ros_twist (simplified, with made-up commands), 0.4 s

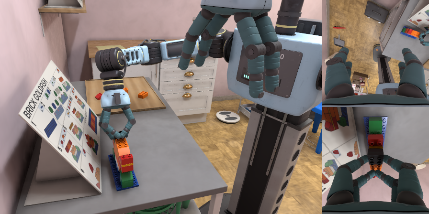R 562 -160 120, 13 41 -90, -95 30 0, 25, tips 18 -20 131, 19 21 131, -19 5 126, -19 -6 126. L 555 163 407, 0 0 -100, 0 -100 0, 112, tips 19 66 131, 19 -66 131, -19 -66 131, -19 66 131. Base. Camera 836 368 511, -56 -70 -45, -79 61 4

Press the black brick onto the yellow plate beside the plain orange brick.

right_twist: {linear: {x: -0.002, y: -0.009, z: 0.019}, angular: {x: 0.00, y: 0.00, z: 0.00}}
right_gripper: {position: 0.010}
right_thumb: {thumb_x: 0.000, thumb_y: 0.001, thumb_z: -0.003}
right_index: {index_x: 0.000, index_y: 0.000, index_z: 0.000}
right_middle: {middle_x: 0.000, middle_y: 0.000, middle_z: 0.000}
right_ring: {ring_x: 0.000, ring_y: 0.000, ring_z: 0.000}
left_twist: {linear: {x: 0.001, y: 0.001, z: -0.002}, angular: {x: 0.00, y: 0.00, z: 0.00}}
left_gripper: {position: 0.112}
left_thumb: {thumb_x: 0.000, thumb_y: 0.000, thumb_z: 0.000}
left_index: {index_x: 0.000, index_y: 0.000, index_z: 0.000}
left_middle: {middle_x: 0.000, middle_y: 0.000, middle_z: 0.000}
left_ring: {ring_x: 0.000, ring_y: 0.000, ring_z: 0.000}
cmd_vel: {linear: {x: 0.000, y: 0.000}, angular: {z: 0.000}}
